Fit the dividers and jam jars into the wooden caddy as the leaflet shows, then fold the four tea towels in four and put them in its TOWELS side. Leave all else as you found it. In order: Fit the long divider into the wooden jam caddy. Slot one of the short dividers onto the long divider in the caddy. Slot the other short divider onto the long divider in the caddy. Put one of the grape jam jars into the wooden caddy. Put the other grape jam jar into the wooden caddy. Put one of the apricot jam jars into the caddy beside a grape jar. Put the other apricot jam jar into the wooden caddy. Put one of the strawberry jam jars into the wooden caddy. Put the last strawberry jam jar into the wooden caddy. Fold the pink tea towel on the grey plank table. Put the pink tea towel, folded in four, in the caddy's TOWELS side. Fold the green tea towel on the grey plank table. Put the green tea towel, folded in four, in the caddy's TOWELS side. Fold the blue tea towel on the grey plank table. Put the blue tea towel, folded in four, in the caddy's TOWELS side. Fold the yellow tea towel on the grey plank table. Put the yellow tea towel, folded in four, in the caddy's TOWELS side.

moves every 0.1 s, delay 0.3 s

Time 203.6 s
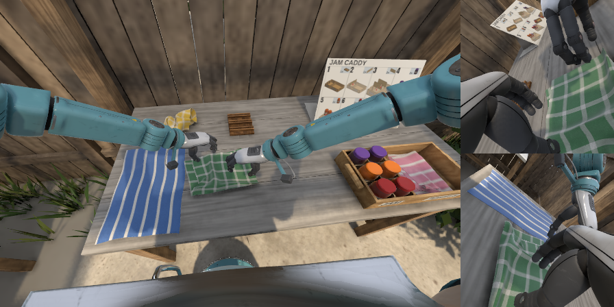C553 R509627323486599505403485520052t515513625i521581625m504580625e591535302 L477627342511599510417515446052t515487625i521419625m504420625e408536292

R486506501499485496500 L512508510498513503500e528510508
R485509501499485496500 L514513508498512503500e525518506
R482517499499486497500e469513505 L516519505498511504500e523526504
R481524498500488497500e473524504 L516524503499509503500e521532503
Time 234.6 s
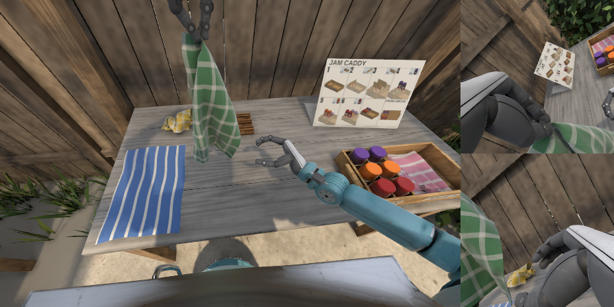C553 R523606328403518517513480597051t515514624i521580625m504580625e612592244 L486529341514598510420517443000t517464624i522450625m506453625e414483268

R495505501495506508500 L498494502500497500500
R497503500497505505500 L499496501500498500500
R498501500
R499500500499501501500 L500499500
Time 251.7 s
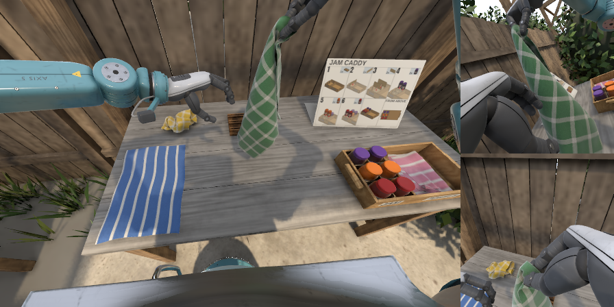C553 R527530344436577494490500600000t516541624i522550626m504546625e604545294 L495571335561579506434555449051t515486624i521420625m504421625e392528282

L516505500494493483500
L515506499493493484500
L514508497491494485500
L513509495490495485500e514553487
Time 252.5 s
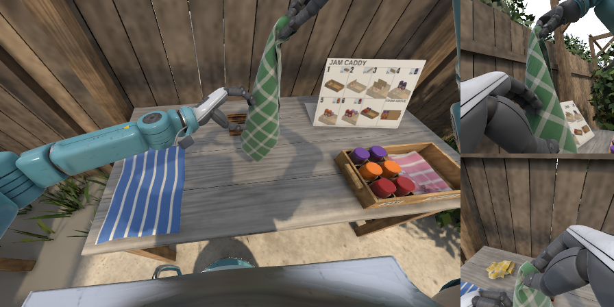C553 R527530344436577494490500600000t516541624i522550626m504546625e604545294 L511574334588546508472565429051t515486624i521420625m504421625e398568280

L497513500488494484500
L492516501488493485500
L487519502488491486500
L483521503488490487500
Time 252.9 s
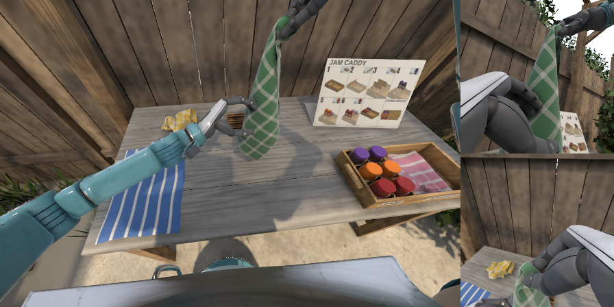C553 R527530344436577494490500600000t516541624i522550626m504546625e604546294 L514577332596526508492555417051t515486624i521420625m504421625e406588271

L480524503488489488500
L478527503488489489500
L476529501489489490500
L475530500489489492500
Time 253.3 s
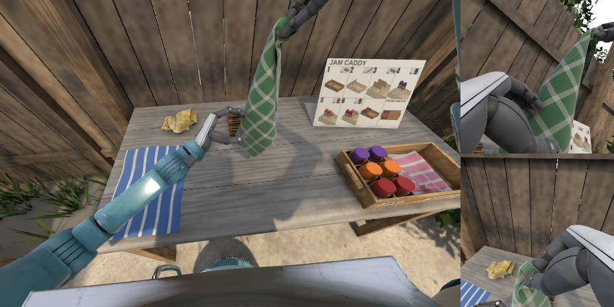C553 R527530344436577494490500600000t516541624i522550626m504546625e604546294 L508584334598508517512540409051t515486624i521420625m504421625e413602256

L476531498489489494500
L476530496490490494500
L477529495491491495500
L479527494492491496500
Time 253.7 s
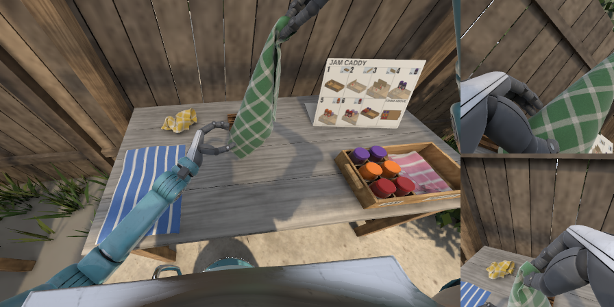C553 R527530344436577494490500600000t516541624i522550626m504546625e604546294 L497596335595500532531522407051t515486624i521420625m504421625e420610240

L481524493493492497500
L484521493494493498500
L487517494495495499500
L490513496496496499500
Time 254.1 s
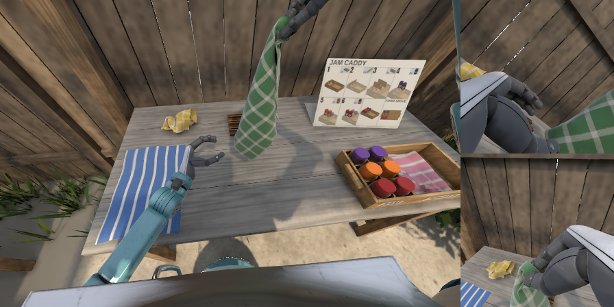C553 R527530344436577494490500600000t516541624i522550626m504546625e604546294 L488608333590498544544507411051t515486624i521420625m504421625e424613227

L494508497
L497504498499499500500
hold
hold
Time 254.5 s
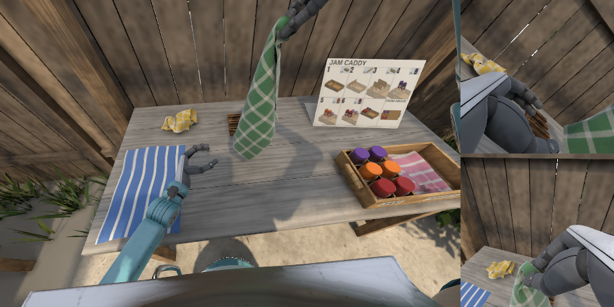C553 R527530344436577494490500600000t516541624i522550626m504546625e604546294 L483615331586500550550501414051t515486624i521420625m504421625e427613220

hold
hold
hold
hold
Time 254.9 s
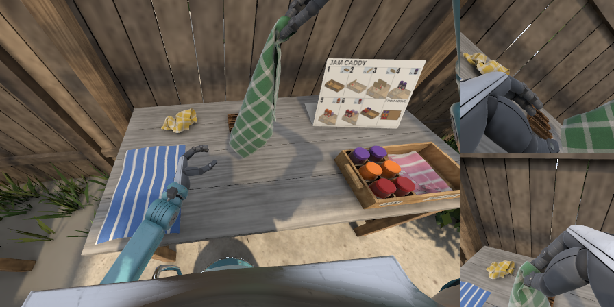C553 R527530344436577494490500600000t516541624i522550626m504546625e604546294 L482615331586500551551500414051t515486624i521420625m504421625e427613219

hold
hold
hold
hold
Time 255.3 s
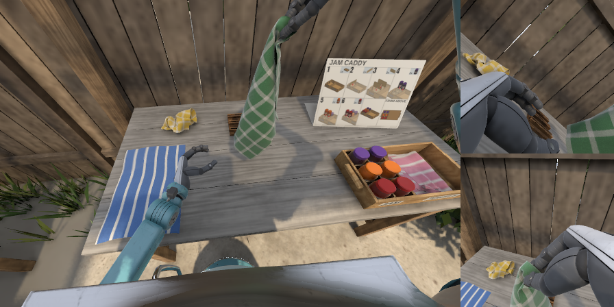C553 R527530344436577494490500600000t516541624i522550626m504546625e604546294 L482615331586500551551500414051t515486624i521420625m504421625e427613219

hold
hold
hold
hold
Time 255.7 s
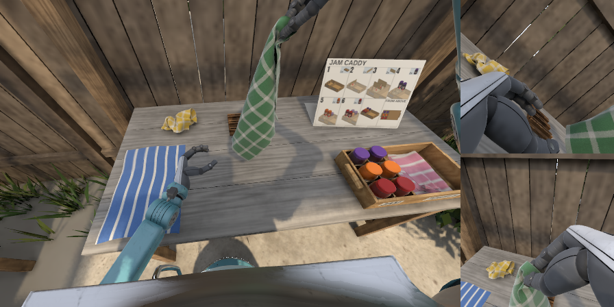C553 R527530344436577494490500600000t516541624i522550626m504546625e604546294 L482615331586500551551500414051t515486624i521420625m504421625e427613219

hold
hold
hold
hold
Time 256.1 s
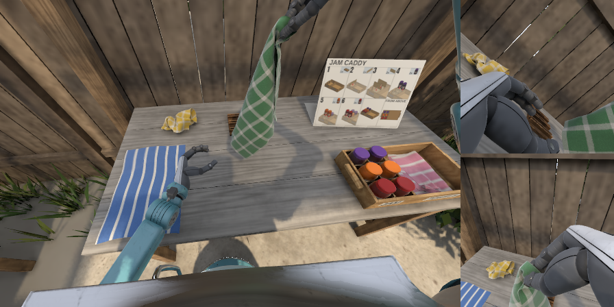C553 R527530344436577494490500600000t516541624i522550626m504546625e604546294 L482615331586500551551500414051t515486624i521420625m504421625e427613219

hold
hold
hold
hold
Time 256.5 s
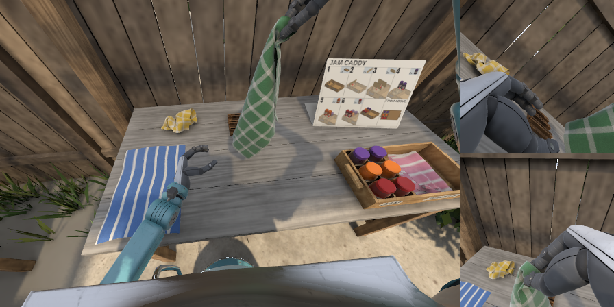C553 R527530344436577494490500600000t516541624i522550626m504546625e604546294 L482615331586500551551500414051t515486624i521420625m504421625e427613219

hold
hold
hold
hold
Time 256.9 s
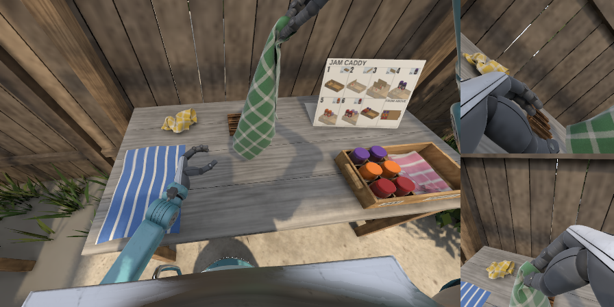C553 R527530344436577494490500600000t516541624i522550626m504546625e604546294 L482615331586500551551500414051t515486624i521420625m504421625e427613219

hold
hold
hold
hold
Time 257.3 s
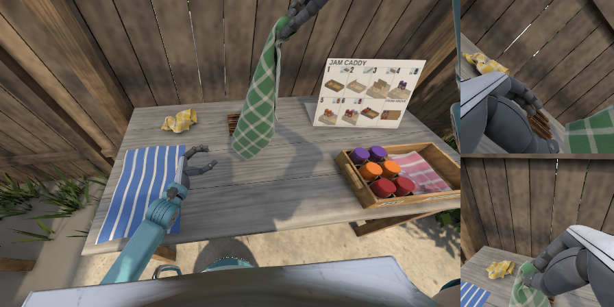C553 R527530344436577494490500600000t516541624i522550626m504546625e604546294 L482615331586500551551500414051t515486624i521420625m504421625e427613219

hold
hold
hold
hold
hold
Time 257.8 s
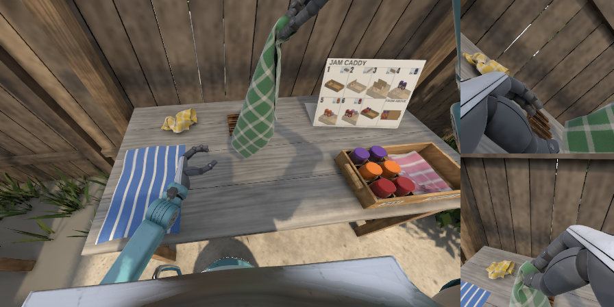C553 R527530344436577494490500600000t516541624i522550626m504546625e604546294 L482615331586500551551500414051t515486624i521420625m504421625e427613219

hold
hold
hold
hold
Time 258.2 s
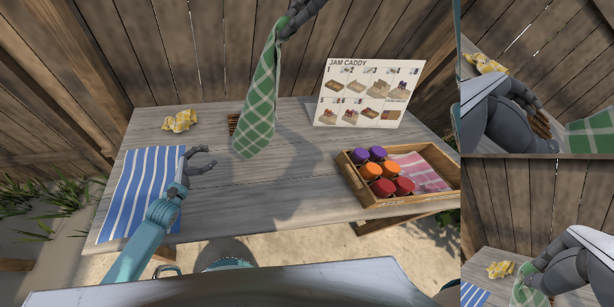C553 R527530344436577494490500600000t516541624i522550626m504546625e604546294 L482615331586500551551500414051t515486624i521420625m504421625e427613219

hold
hold
hold
hold
hold
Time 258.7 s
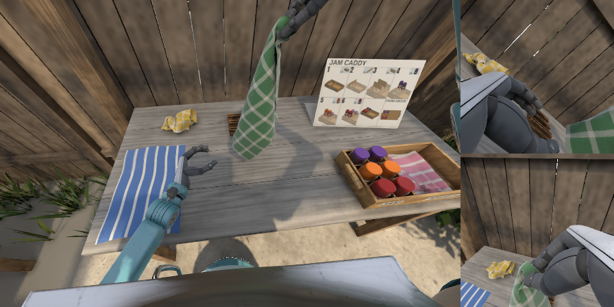C553 R527530344436577494490500600000t516541624i522550626m504546625e604546294 L482615331586500551551500414051t515486624i521420625m504421625e427613219

hold
hold
hold
hold
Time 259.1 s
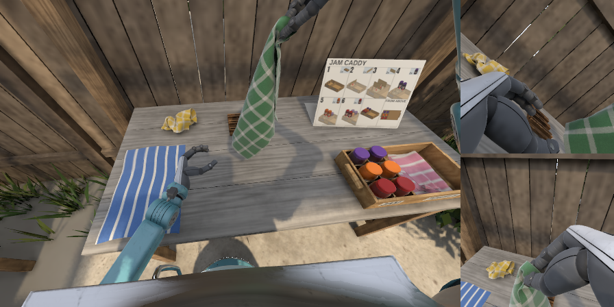C553 R527530344436577494490500600000t516541624i522550626m504546625e604546294 L482615331586500551551500414051t515486624i521420625m504421625e427613219

hold
R500500500501499498500
R499499500502498496500
R499499500504496493500
R498498501506495490500
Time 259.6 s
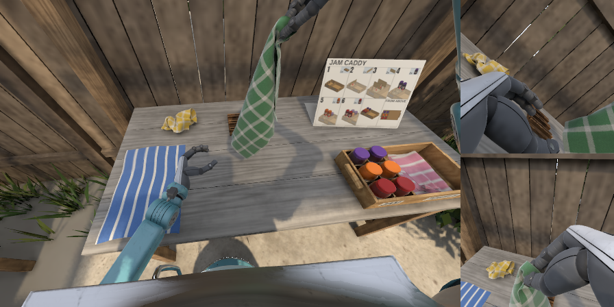C553 R527530344436577494490500600000t516541624i522550626m504546625e604546294 L482615331586500551551500414051t515486624i521420625m504421625e427613219

R498498501507494488500
R498497500508494486500
R498498500509493486500
R498498500509492486500
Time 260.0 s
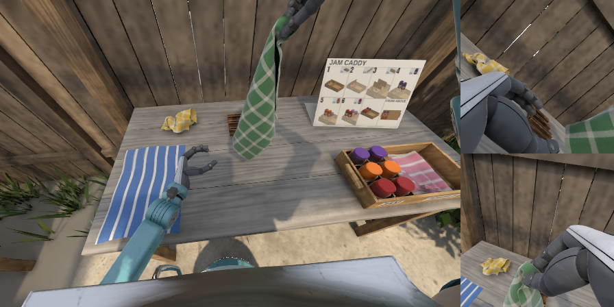C553 R527530344446584496484495599000t516541624i522550626m504546625e603543296 L482615331586500551551500414051t515486624i521420625m504421625e427613219

R498498500508493486500
R498498500508493485500
R497498500509493485500
R498499500509493486500
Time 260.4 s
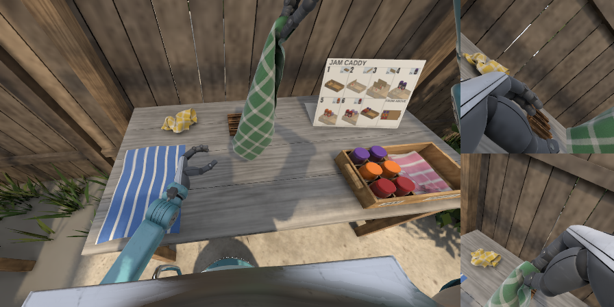C553 R527529345464593502472487595000t516541624i522550626m504546625e600539298 L482615331586500551551500414051t515486624i521420625m504421625e427613219

R498499500508493486500
R498499500508492486500
R497499499508492486500
R498499499509493486500
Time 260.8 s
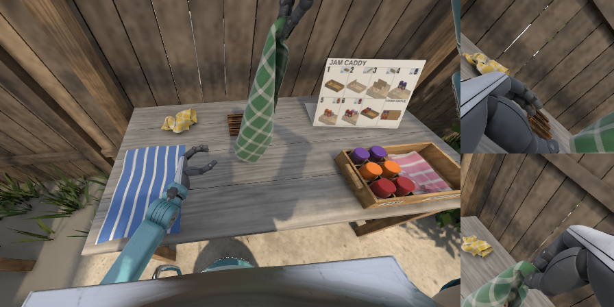C553 R527529345483598511460483590000t516542624i522550626m504546625e597534299 L482615331586500551551500414051t515486624i521420625m504421625e427613219

R498499499509493486500
R498499500509493486500
R498500500508493485500
R498500499508493485500
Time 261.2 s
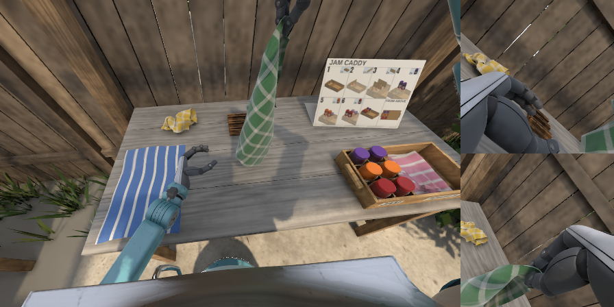C553 R527529345502597522447482583000t516542624i522550626m504546625e594531300 L482615331586500551551500414051t515486624i521420625m504421625e427613219

R498500499508493486500t504531484
R498500499508493486500
R498500499509492486500
R498500499509492486500
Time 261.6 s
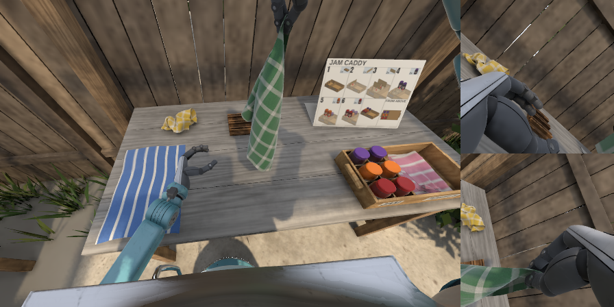C553 R527528345519592535435485575000t515542624i522550626m504546625e592528301 L482615331586500551551500414051t515486624i521420625m504421625e427613219

R499500500508493486500
R499500500508493486500
R499500499507494487500
R499501499506495489500
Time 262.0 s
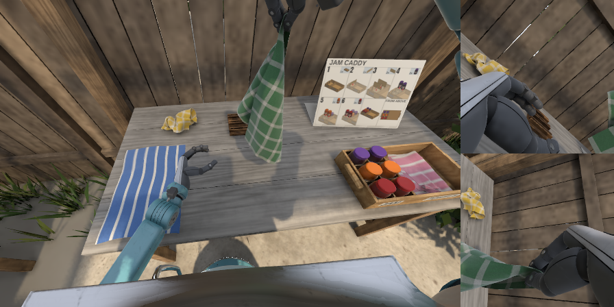C553 R526528346532581549425491565000t515542624i522550626m504546625e592526301 L482615331586500551551500414051t515486624i521420625m504421625e427613219

R499501500505496492500
R499500500503497495500
hold
R500500500
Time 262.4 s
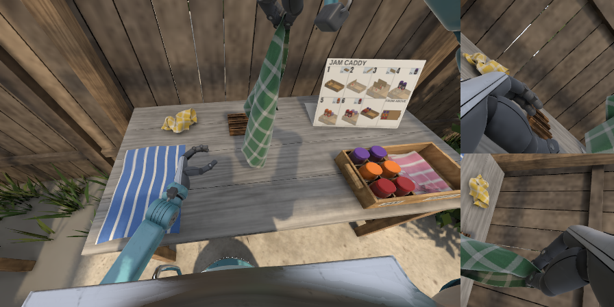C553 R526528346541570559419499558000t515543623i522550626m504546625e591524301 L482615331586500551551500414051t515486624i521420625m504421625e427613219

R500500500500500500500
hold
hold
hold
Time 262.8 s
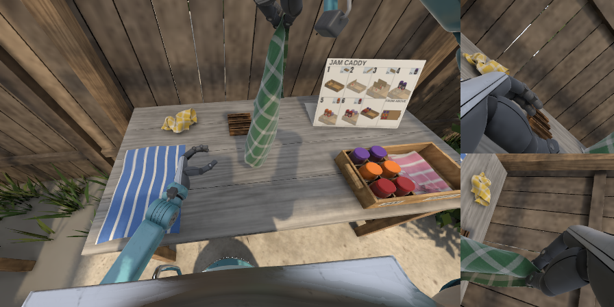C553 R526527346542567561418500557000t515543623i522550626m504546625e591524301 L482615331586500551551500414051t515486624i521420625m504421625e427613219

hold
hold
hold
hold
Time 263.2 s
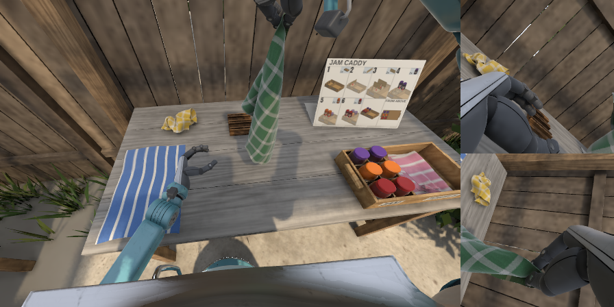C553 R526527346542567561418500557000t515543623i522550626m504546625e591524301 L482615331586500551551500414051t515486624i521420625m504421625e427613219

hold
hold
hold
hold
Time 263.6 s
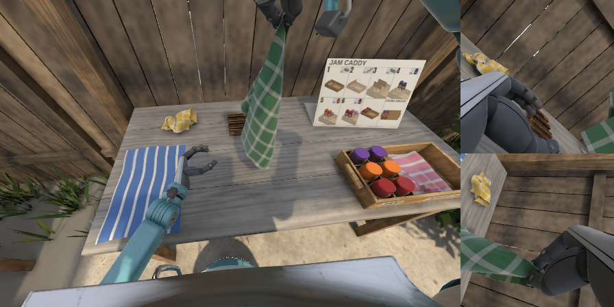C553 R526527346542567561418500557000t515543623i522550626m504546625e591524301 L482615331586500551551500414051t515486624i521420625m504421625e427613219

hold
hold
hold
hold
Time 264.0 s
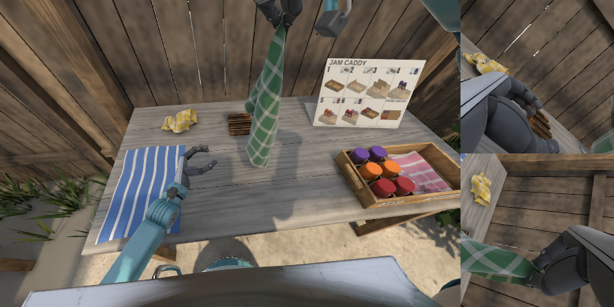C553 R526527346542567561418500557000t515543623i522550626m504546625e591524301 L482615331586500551551500414051t515486624i521420625m504421625e427613219

hold
hold
hold
hold
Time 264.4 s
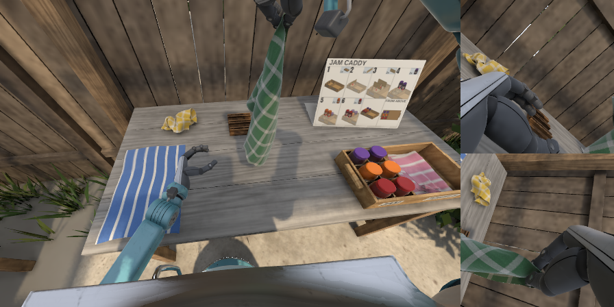C553 R526527346542567561418500557000t515543623i522550626m504546625e591524301 L482615331586500551551500414051t515486624i521420625m504421625e427613219

hold
hold
hold
hold
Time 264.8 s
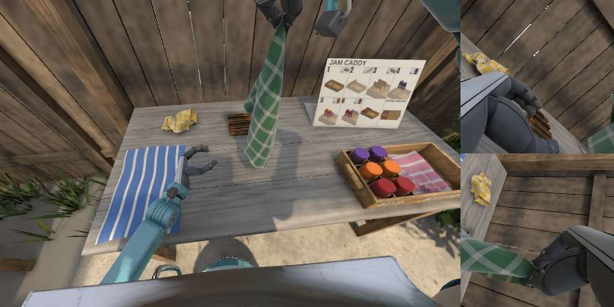C553 R526527346542567561418500557000t515543623i522550626m504546625e591524301 L482615331586500551551500414051t515486624i521420625m504421625e427613219

hold
hold
hold
hold
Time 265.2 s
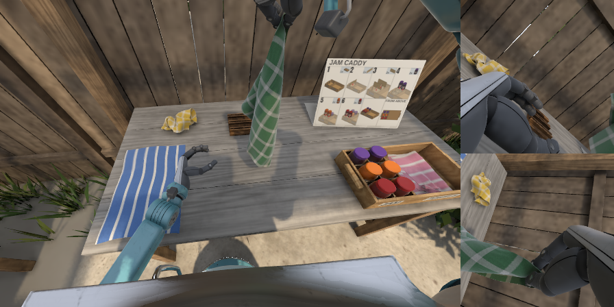C553 R526527346542567561418500557000t515543623i522550626m504546625e591524301 L482615331586500551551500414051t515486624i521420625m504421625e427613219

hold
hold
hold
hold
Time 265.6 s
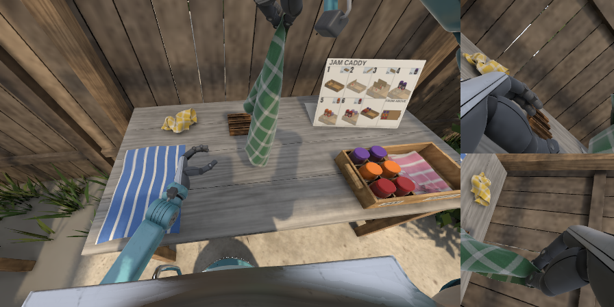C553 R526527346542567561418500557000t515543623i522550626m504546625e591524301 L482615331586500551551500414051t515486624i521420625m504421625e427613219

hold
hold
hold
hold
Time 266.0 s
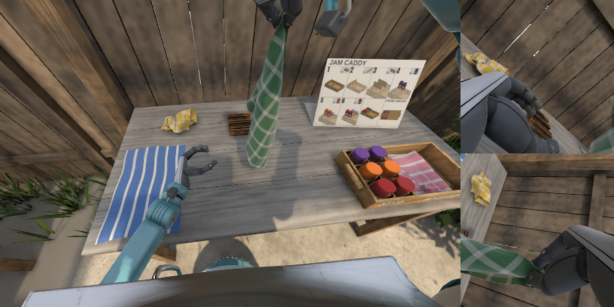C553 R526527346542567561418500557000t515543623i522550626m504546625e591524301 L482615331586500551551500414051t515486624i521420625m504421625e427613219

hold
hold
hold
hold
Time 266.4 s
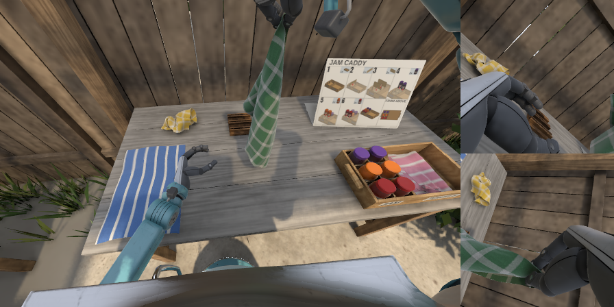C553 R526527346542567561418500557000t515543623i522550626m504546625e591524301 L482615331586500551551500414051t515486624i521420625m504421625e427613219

hold
hold
hold
hold
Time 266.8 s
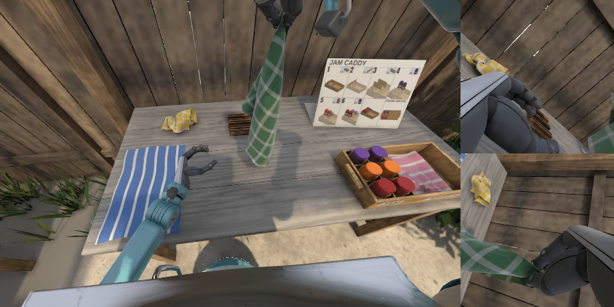C553 R526527346542567561418500557000t515543623i522550626m504546625e591524301 L482615331586500551551500414051t515486624i521420625m504421625e427613219

hold
hold
hold
hold
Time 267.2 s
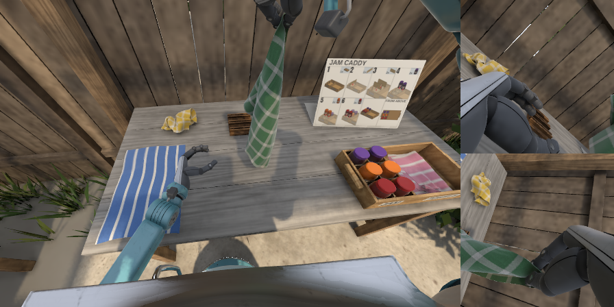C553 R526527346542567561418500557000t515543623i522550626m504546625e591524301 L482615331586500551551500414051t515486624i521420625m504421625e427613219

hold
hold
hold
hold
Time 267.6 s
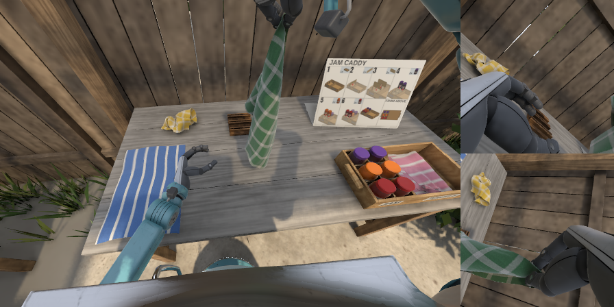C553 R526527346542567561418500557000t515543623i522550626m504546625e591524301 L482615331586500551551500414051t515486624i521420625m504421625e427613219

hold
hold
hold
hold
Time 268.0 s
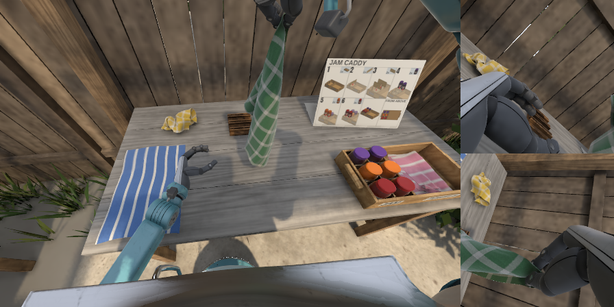C553 R526527346542567561418500557000t515543623i522550626m504546625e591524301 L482615331586500551551500414051t515486624i521420625m504421625e427613219

hold
hold
hold
hold
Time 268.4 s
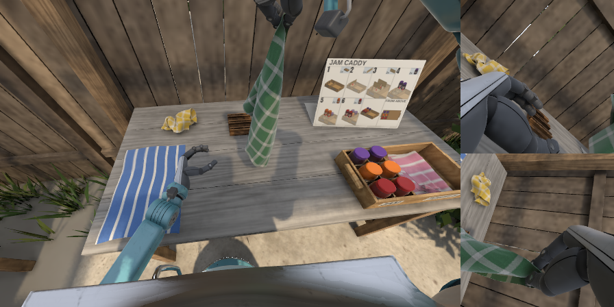C553 R526527346542567561418500557000t515543623i522550626m504546625e591524301 L482615331586500551551500414051t515486624i521420625m504421625e427613219

hold
hold
hold
hold
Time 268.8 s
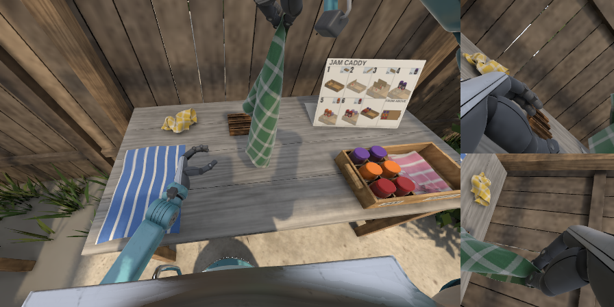C553 R526527346542567561418500557000t515543623i522550626m504546625e591524301 L482615331586500551551500414051t515486624i521420625m504421625e427613219

hold
hold
hold
hold
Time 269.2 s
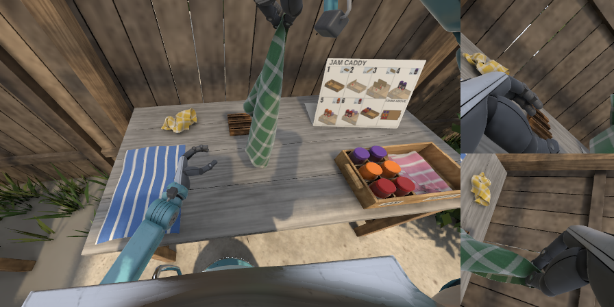C553 R526527346542567561418500557000t515543623i522550626m504546625e591524301 L482615331586500551551500414051t515486624i521420625m504421625e427613219

hold
hold
hold
hold
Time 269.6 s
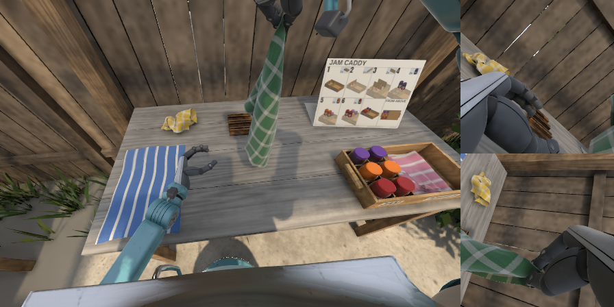C553 R526527346542567561418500557000t515543623i522550626m504546625e591524301 L482615331586500551551500414051t515486624i521420625m504421625e427613219

hold
hold
hold
hold
hold
